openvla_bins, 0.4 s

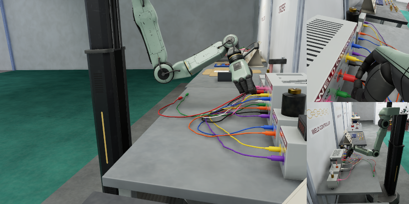R 443 -35 1105, 49 86 16, -39 38 -84, 0, tips 22 45 129, 25 64 131, 8 54 76, -14 52 68. Base. Camera 364, -5 -97 -25

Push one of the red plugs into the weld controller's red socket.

137 128 125 128 128 128 1 129 129 127 128 128 128 128 128 128 128 128 128 128 128 128
